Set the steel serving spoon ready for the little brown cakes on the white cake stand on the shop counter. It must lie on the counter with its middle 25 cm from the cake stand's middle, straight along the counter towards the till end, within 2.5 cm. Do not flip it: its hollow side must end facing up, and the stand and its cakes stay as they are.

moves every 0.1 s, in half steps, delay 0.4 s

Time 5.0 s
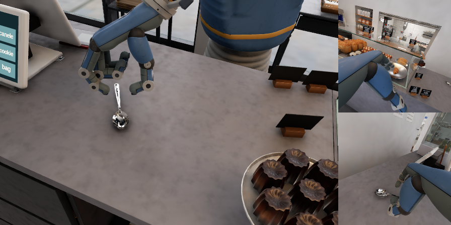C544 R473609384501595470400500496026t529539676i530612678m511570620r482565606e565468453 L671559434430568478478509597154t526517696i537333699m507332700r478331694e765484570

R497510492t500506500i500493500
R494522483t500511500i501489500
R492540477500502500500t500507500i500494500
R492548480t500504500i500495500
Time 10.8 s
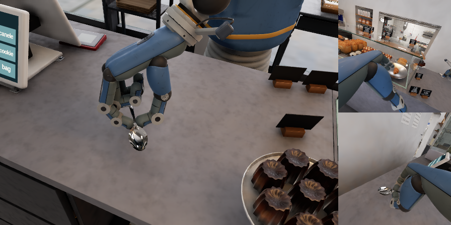C544 R487608350497594467401494491000t530560676i534587679m511571604r481568592e569478448 L671559434430568478478509597154t526517696i537333699m507332700r478331694e765484571

R537542435
R524546459
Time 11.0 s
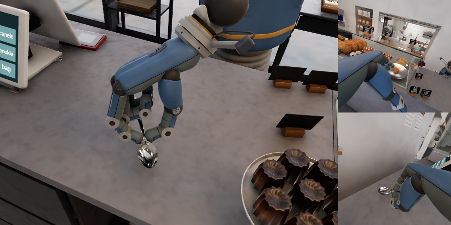C544 R492609340496594467401492490000t530560676i533586678m511572602r481568591e570483445 L671559434430568478478509597154t526517696i537333699m507332700r478331694e765484571

R513542476
R506532492
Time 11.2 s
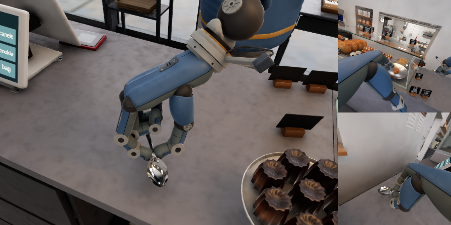C544 R495611334495594466401491490000t530560675i533587678m511572602r481569591e569485444 L672559434430568478478509597154t526517696i537333699m507332700r478331694e765484571

R501520499
hold
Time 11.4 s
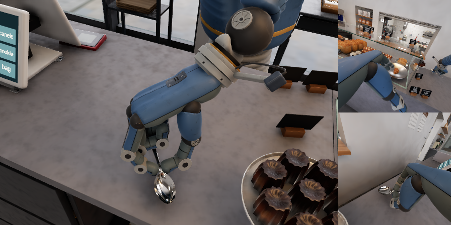C544 R499616328495594466401491489000t530560675i533587678m511572601r481569591e569492440 L671559434430568478478509597154t526517696i537333699m507332700r478331694e765484571

Rt501504499
R500496503499500499500t500502499i500498499m500500501r500500501
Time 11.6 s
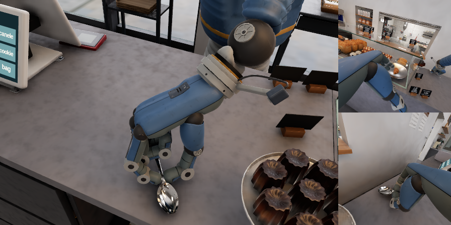C544 R500618326495594466401491489000t530560675i533587678m511572601r481569591e569494439 L671559434430568478478509597154t526517696i537333699m507332700r478331694e765484571

Rt500502500i500498500m500499504r500499503
Rm500499506r500498504
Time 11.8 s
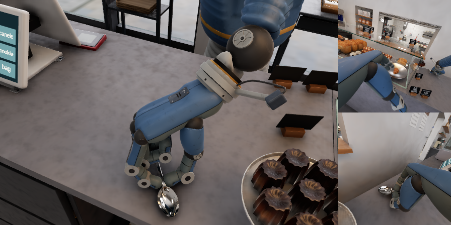C544 R500620326496594465401491488000t530560675i533587678m511572601r481569591e569496438 L671559434430568478478509597154t526517696i537333699m507332700r478331694e765484571

Rm500499505r500498504
Rt500501499i500499499m500500501r500500501
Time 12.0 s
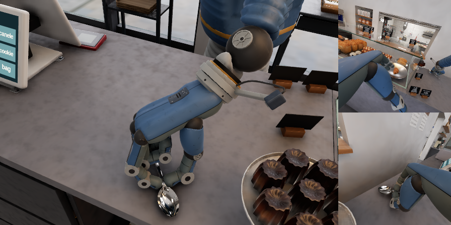C544 R500620326496594465401491488000t530560675i533587678m511572601r481569591e570497438 L671559434430568478478509597154t526517696i537333699m507332700r478331694e765484571

R500496503t500500499i500500499m500500497r500502497
R500494503t500498500i500501500
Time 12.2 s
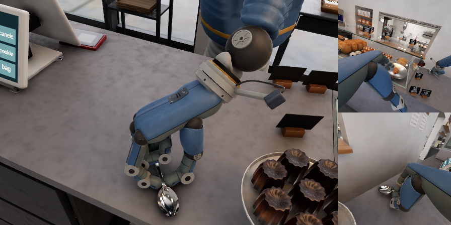C544 R500620326496593465401491488000t530560676i533587679m511571604r481568593e570497438 L671559434430568478478509597154t526517696i537333699m507332700r478331694e765484571

Rt500497500i500503500m500501497
Rt500496500i499504500
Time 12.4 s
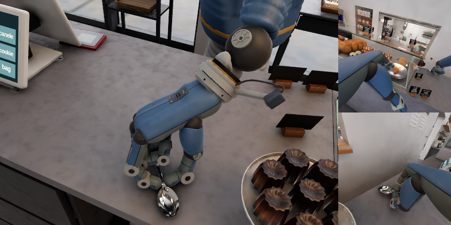C544 R500620326496593465401492488000t530560676i533587679m511570607r481567595e569496438 L671559434430568478478509597154t526517696i537333699m507332700r478331694e765484571

Rt500492500i499509499m500500503r500498504
R500490503m500499509r500498508
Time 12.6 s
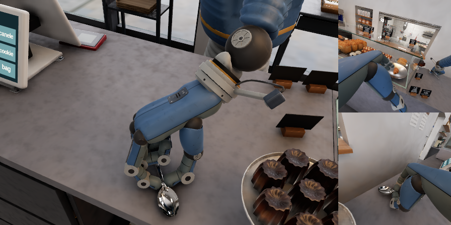C544 R500620326496593465401492488000t530559675i533588679m511571605r481568593e569496438 L671559434430568478478509597154t526517696i537333699m507332700r478331694e765484571

R501480504t500489501i499512500m500500510r500499509
R501464507t500493501i499509500m499500509r500499508
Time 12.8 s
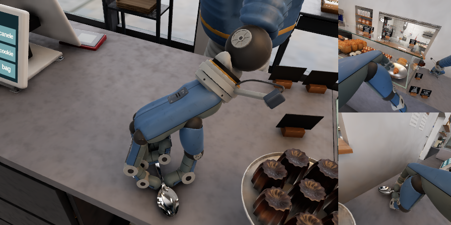C544 R500620326496593465401492488000t530557676i533590679m511571603r481569592e569496438 L671559434430568478478509597154t526517696i537333699m507332700r478331694e765484571

R504448513t500496500m499499507r500498506
R510430524m500499505r500498504
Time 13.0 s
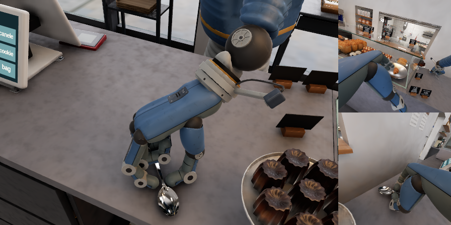C544 R500620326496593465401492488006t530551676i532597678m511571607r481567596e569496438 L671559434430568478478509597154t526517696i537333699m507332700r478331694e765484571

R517418540m500500503
R525410557r500500501
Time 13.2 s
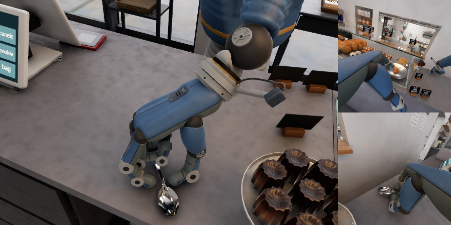C544 R500619326496593465401492488014t529547676i532602679m511571612r481567601e569496439 L671559434430568478478509597154t526517696i537333699m507332700r478331694e765484571

R534412574m500500501r500500501
R539422582e537430559
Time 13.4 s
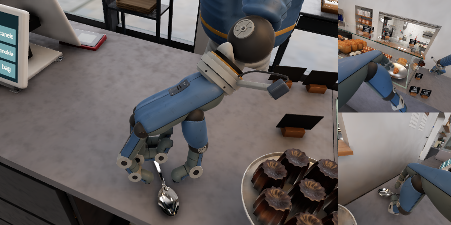C544 R500615327496593464401491488017t529545676i531605678m510570617r481565605e570493440 L671559434430568478478509597154t526517696i537333699m507332700r478331694e765483571

R541436583e537440559
R535452575e531454551
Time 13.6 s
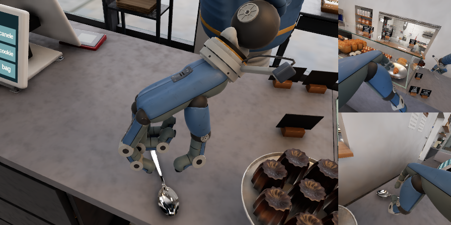C544 R501609330496593464401492488017t529545676i531606678m511570619r481564606e571488443 L671559434430568478478509597154t526517696i537333699m507332700r478331694e765483571

R528466565e525468540
R518478547e514480525
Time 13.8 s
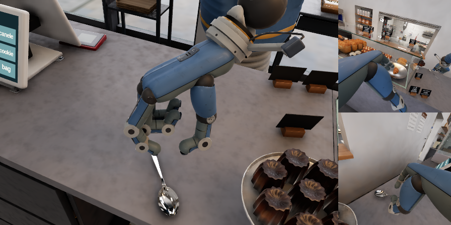C544 R504602336496593464401491488017t529545676i531606678m511570619r481564606e574481448 L671559434430568478478509597154t526517696i537333699m507332700r478331694e765483571

R511488528e503490508
R504494513
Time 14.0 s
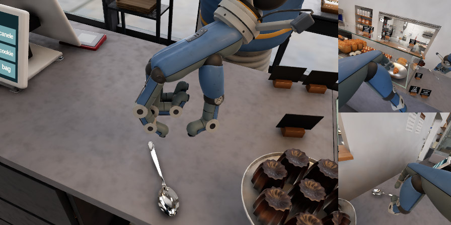C544 R508596342496593463401491488017t529545676i531606678m511570619r481564606e578475454 L671559434430568478478509597154t526517696i537333699m507332700r478331694e765483570

hold
hold
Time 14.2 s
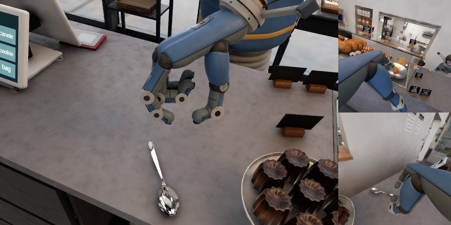C544 R510593348496593463401491488017t529545676i531606678m511570619r481564606e583471460 L671559434430568478478509597154t526517696i537333699m507332700r478331694e765483570

hold
hold
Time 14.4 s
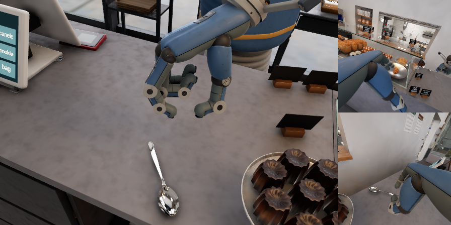C544 R511593349496593464401491488017t529545676i531606678m511570619r481564606e583470461 L671559434430568478478509597154t526517696i537333699m507332700r478331694e765483570

hold
hold
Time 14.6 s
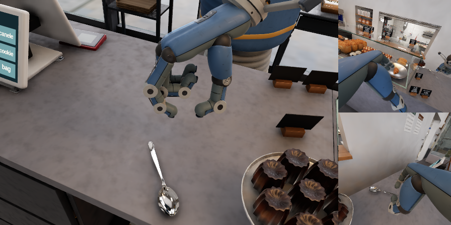C544 R511593349496593464401491488017t529545676i531606678m511570619r481564606e583470461 L672559434430568478478509597154t526517696i537333699m507332700r478331694e765483570

hold
hold
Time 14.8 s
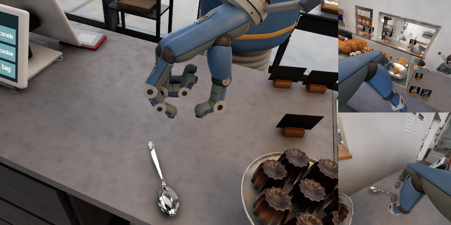C544 R511593349496593465401492488017t529545676i531606678m511570619r481564606e582469461 L671559434430568478478509597154t526517696i537333699m507332700r478331694e765484571

hold
hold
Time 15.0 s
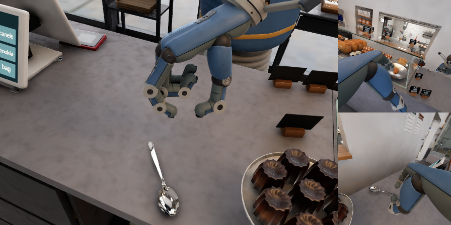C544 R511593349496593465401492488017t529545676i531606678m511570619r481564606e582469461 L671559434430568478478509597154t526517696i537333699m507332700r478331694e765484571

hold
hold
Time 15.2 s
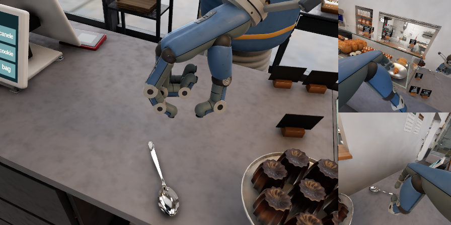C544 R511593349496593465401492488017t529545676i531606678m511570619r481564606e582469461 L671559434430568478478509597154t526517696i537333699m507332700r478331694e765484571

hold
hold
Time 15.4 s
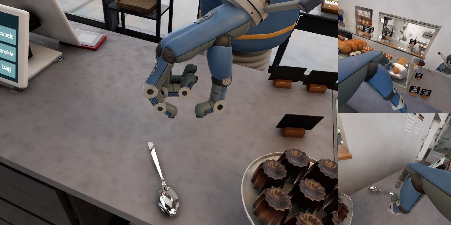C544 R511593349496593465401492488017t529545676i531606678m511570619r481564606e582469461 L671559434430568478478509597154t526517696i537333699m507332700r478331694e765484571

done
